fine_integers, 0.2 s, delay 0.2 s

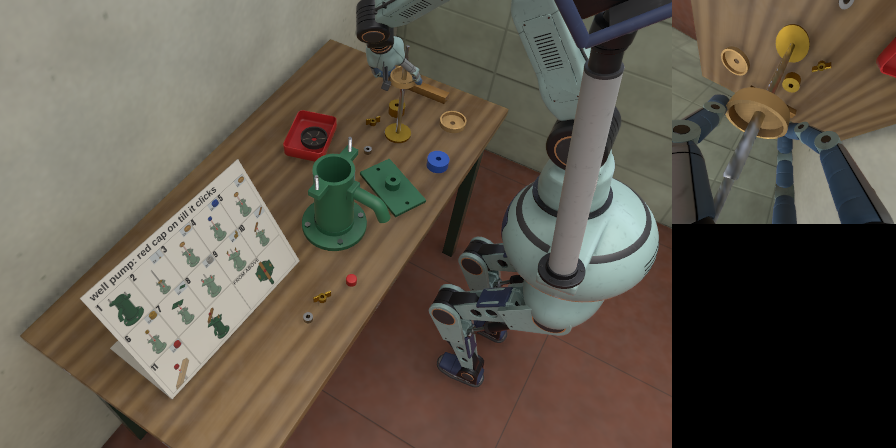R 452 -105 931, 2 -50 -87, 100 2 1, 43, tips 0 -74 146, 5 5 147, -6 5 147. Base. Camera -79 982 1897, 32 -50 -80, -84 -54 0
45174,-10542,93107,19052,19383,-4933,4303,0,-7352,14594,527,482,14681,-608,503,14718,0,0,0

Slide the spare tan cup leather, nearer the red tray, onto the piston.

45136,-10498,85035,19043,19400,-4894,2810,0,-6030,14842,-702,-398,13808,736,-386,13860,0,1,0
